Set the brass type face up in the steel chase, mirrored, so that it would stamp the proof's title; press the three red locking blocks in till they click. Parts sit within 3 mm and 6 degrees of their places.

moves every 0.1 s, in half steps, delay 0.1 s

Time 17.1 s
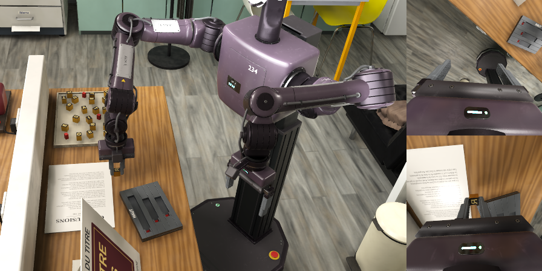C540 R460787530500600500596500528021e461691597 L549728461500600500433500575110e618654490

R554498436498474500500
R535498460498482500500
R516498484
R504500498
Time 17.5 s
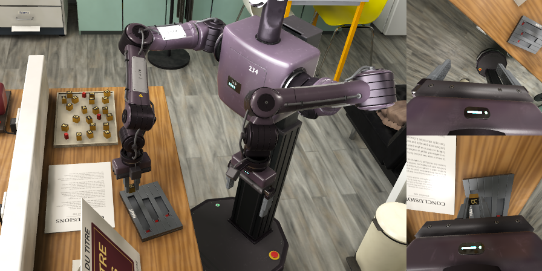C540 R471787517500600500590500544021e467691587 L549728461500600500433500575110e618653490

R500504502
R500506502500498500500
R502506502
R502508504
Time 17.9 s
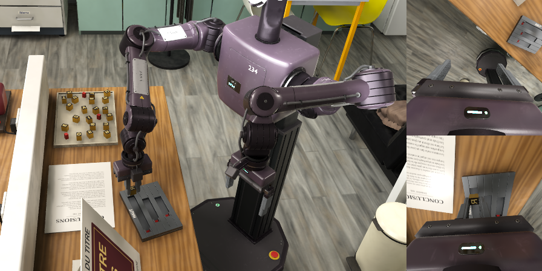C540 R471788517500600500589499545021e467692586 L549728461500600500433500575110e618654490

R500506504
R500502504
R500500504
hold
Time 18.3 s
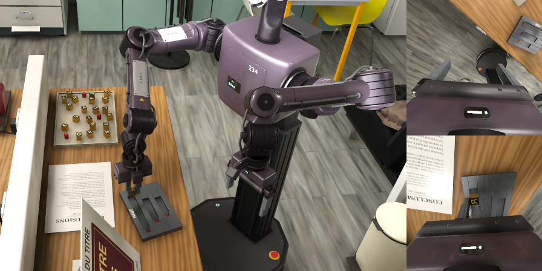C540 R471789517500600500589500545021e467693586 L549728461500600500433500575110e618654490

hold
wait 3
R497498506
hold
R499498506
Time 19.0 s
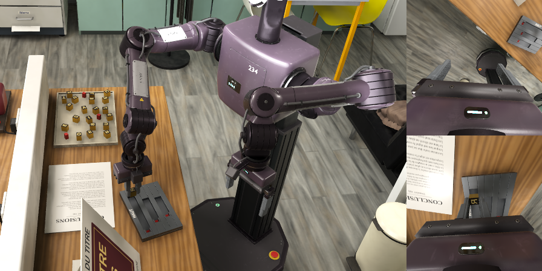C540 R471790517500600500589500545021e467693587 L549728461500600500433500575110e618654490

hold
hold
R502504502
R502512504500502500500
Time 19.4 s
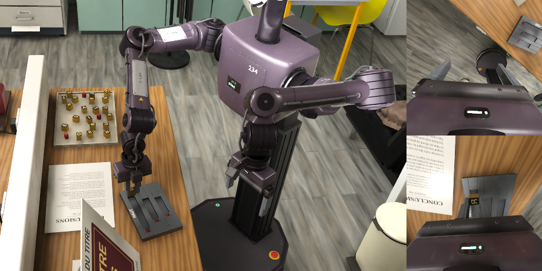C540 R470790518500600500589500545021e467693587 L549728461500600500433500575110e618654490

R502516504
R500516504
R499518506
R499518506
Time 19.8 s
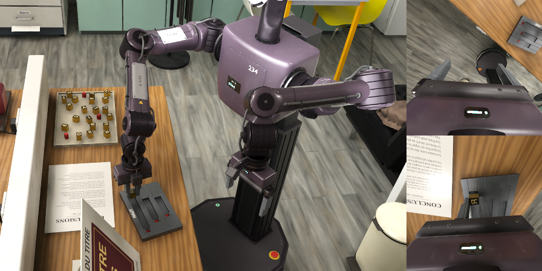C540 R470794518500600500590499544021e467695586 L549728461500600500433500575110e618654490

R499514506
R499510506
R499506506
hold
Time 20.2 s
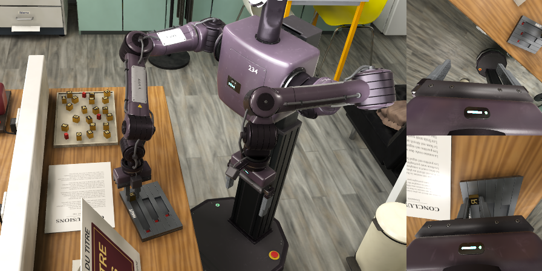C540 R470797518500600500590500544021e466697586 L549728461500600500433500575110e618654490

hold
hold
R500500504500500502512
hold
R500500504500500500500
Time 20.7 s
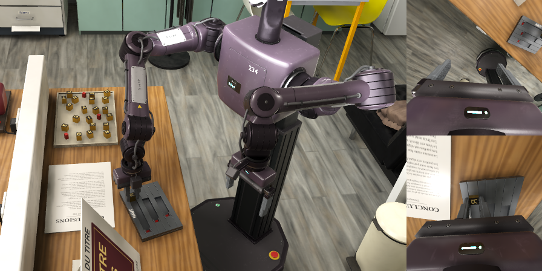C540 R470797518500600500590500544021e466697587 L549728461500600500433500575110e618654490

hold
R502498502
hold
R502492502
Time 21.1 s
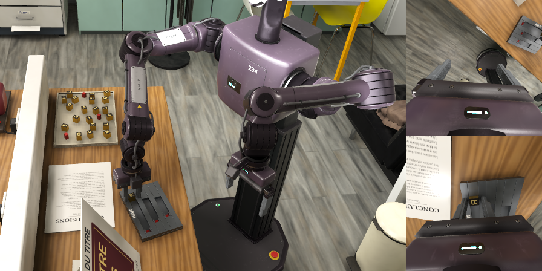C540 R470797519500600500590500544033e466697587 L549728461500600500433500575110e618654490

R502486504
R499478506500498500500
R497468508500496500500
R486464518500488500500
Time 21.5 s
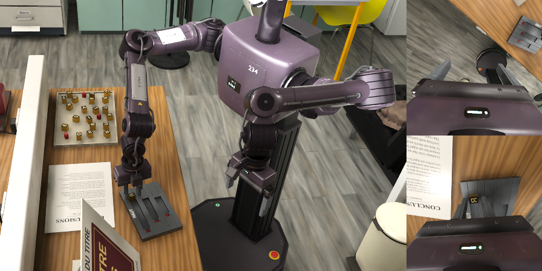C540 R470794519500600500589500545033e466696587 L549728461500600500433500575110e618654490

R472468535500472500500e487468529
R453478557500454500500e478466548
R436490579500438500500e475468561
R425498592500426500500
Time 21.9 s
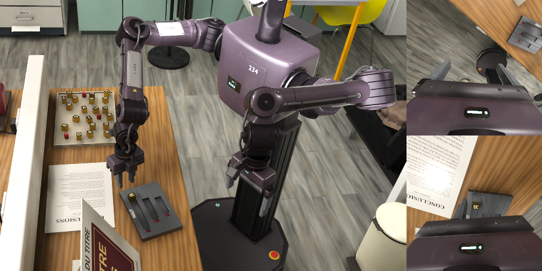C540 R460788530500600500569500572033e461687599 L549729461500600500433500575110e618654490

R420498595500420500500e475484578
R420498597500420498500e474502582
R422498598500420500500e478510582
R420498597500420500500e485514579
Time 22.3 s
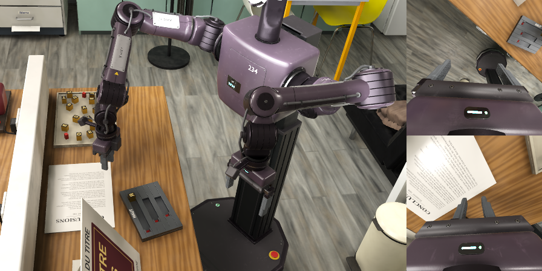C540 R442788551500600500515500599033e455686618 L549728461500600500433500575110e618653490

R420500597500420500500e489520573
R420500595500420500500e494516566
R422498596500418502500e499512560
R422498596500418502500e500516550
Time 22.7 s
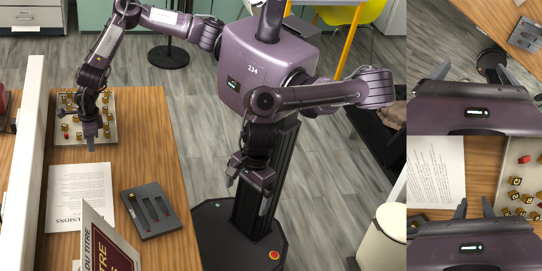C540 R424788572500600500456501590033e454689634 L549728461500600500433500575110e618654490

R420498595500418500500e501516540
R422500594500420500500e502512530
R425502592500422502500e502512520
R434502579500432502500e500516514
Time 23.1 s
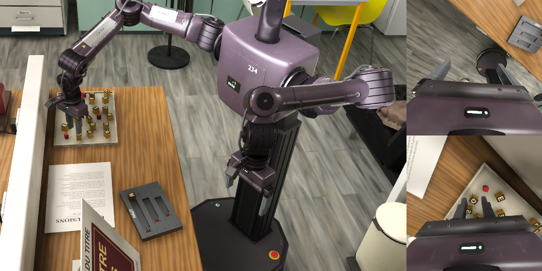C540 R407788593500600499413501548033e455691643 L548728461500600500433500575110e618654490

R450504563502448500500e498514500
R469506541502466500500
R488508519500482502500
R499508506
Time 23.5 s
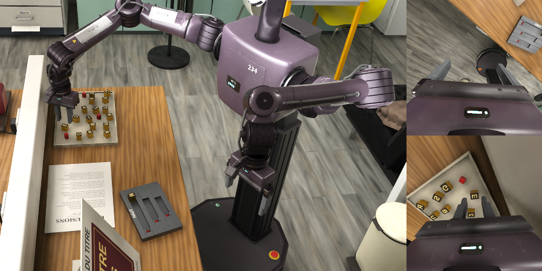C540 R398790603500600500403500522033e455693644 L548728461500600500433500575110e618653490

R502504502
R502500500500500500500
hold
hold
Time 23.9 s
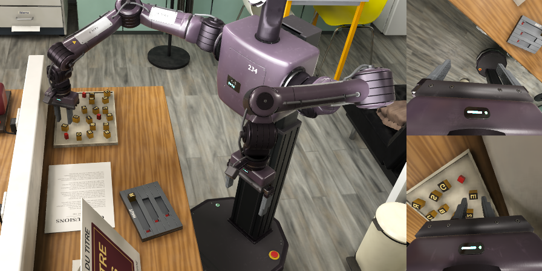C540 R398791603500600500402500522033e455694644 L549728461500600500433500575110e618653490

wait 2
R504498496
hold
R504498498
hold
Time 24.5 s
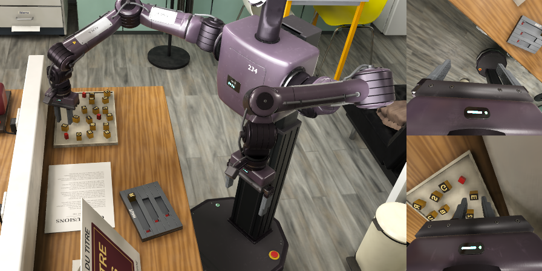C540 R399791602500600500402500522033e455694644 L548728461500600500433500575110e618653490

hold
R502506502
R504514502
R504520500e497518494
R502520500e497520494
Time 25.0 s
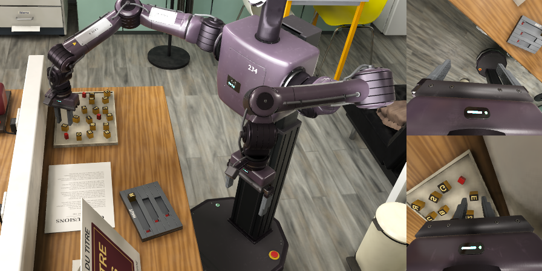C540 R399793602500600500402500522033e454695644 L549728461500600500433500575110e618653490

R502516502e497516490
R502510500
hold
R504500500
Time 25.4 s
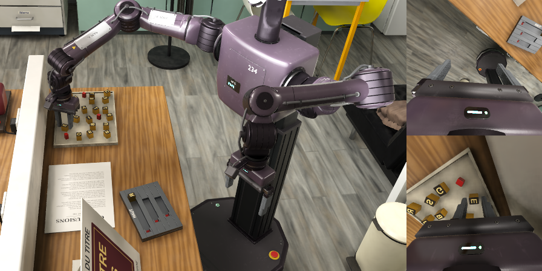C540 R399797602500600500402500522033e454698643 L548728461500600500433500575110e618654490

hold
hold
R502498502500500500467
hold
hold
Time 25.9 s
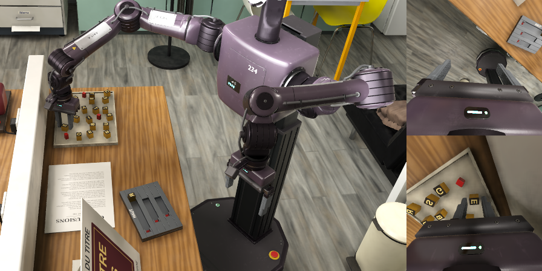C540 R399797602500600500402500522033e454698644 L548728461500600500433500575110e618654490

hold
hold
hold
R502496500
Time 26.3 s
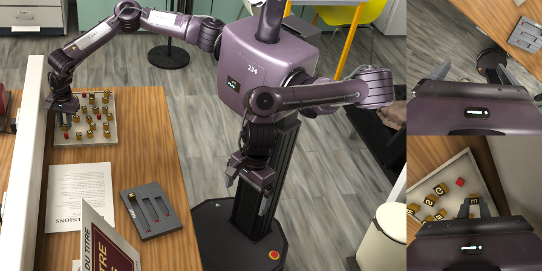C540 R399797602500600500402500522022e454698644 L548728461500600500433500575110e618654490

R502488500
R502478500
R504468500
R506462499500502500500
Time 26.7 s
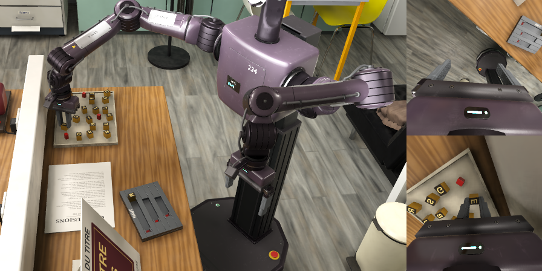C540 R399794602500600500402500522021e454696645 L548728461500600500433500575110e618654490

R511462489500508500500
R523468479500518500500
R542480455500536500500
R558492432502554500500
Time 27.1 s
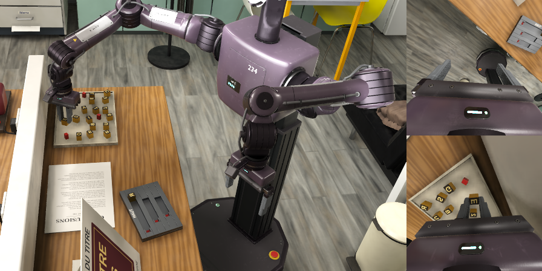C540 R402787599500600500405500532021e455694646 L548728461500600500433500575110e618654490

R572498416502566500500
R580498405500574500500
R584498403498578500500e494492451
R584498403498578500500e495484441
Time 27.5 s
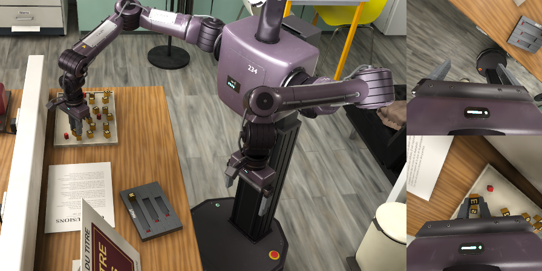C540 R418787579500600500434500575021e454695639 L548728461500600500433500575110e618654490

R584496405500578500500e496488429
R584498403500578498500e499496421
R582498403500578500500e504496416
R582498405500580500500e511490409
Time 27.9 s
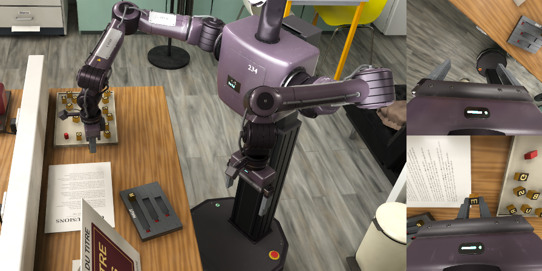C540 R433787560500600500479500598021e453693628 L549728461500600500433500575110e618654490

R582498405500578500500e515498411
R582498405500578500500e521504408
R582498405500578500500e530504403
R580498407498578500500e538502404
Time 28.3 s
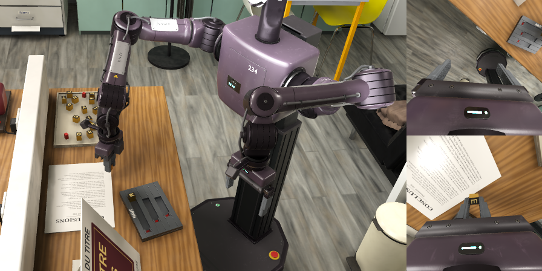C540 R454787536500600500545500589021e458692603 L549728461500600500433500575110e618653490

R577500410498574500500e546504405
R570500420500566500500e546510417
R553502442500550500500e540512436
R533504464498534500500e531506455
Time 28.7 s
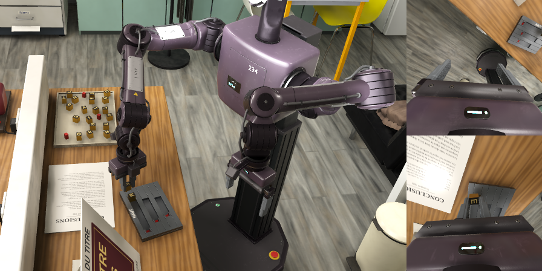C540 R470787517500600501584499555021e467694586 L549729461500600500433500575110e618654490

R514506484498518500500e519504474
R504506496
R502506504
R502504504500500500500
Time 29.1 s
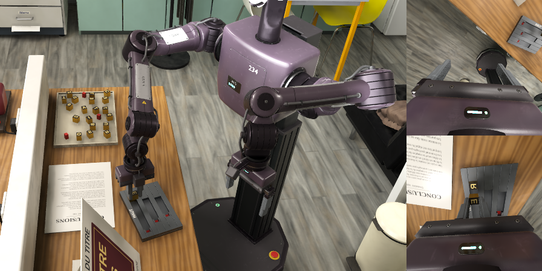C540 R473789513500600500589500545021e469694583 L549728461500600500433500575110e618653490

hold
hold
R500498504
hold
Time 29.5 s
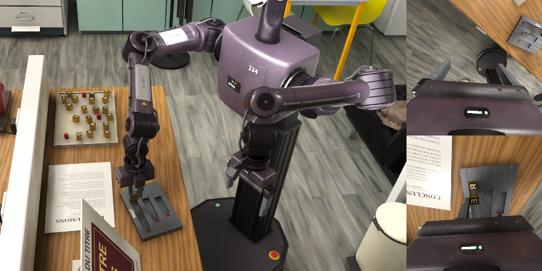C540 R473790513500600500589500545021e469694583 L549728461500600500433500575110e618653490

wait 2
R500498504
R499500506
R499500506
hold
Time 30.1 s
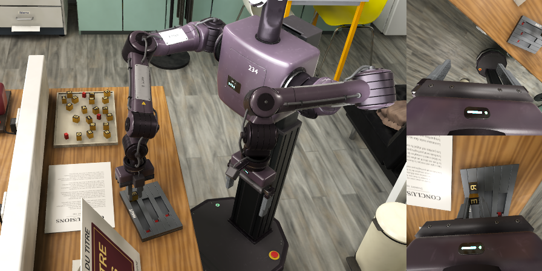C540 R473790513500600500589500545021e469694583 L549728461500600500433500575110e618653490

R500498504
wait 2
R502504502
R502512502
R500516504
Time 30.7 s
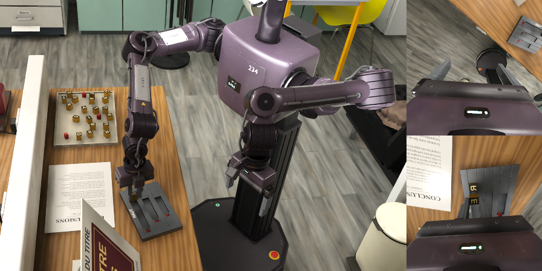C540 R473791513500600500589500545021e469695583 L549728461500600500433500575110e618653490

R499516506
R499516506
R499516506
R499512506
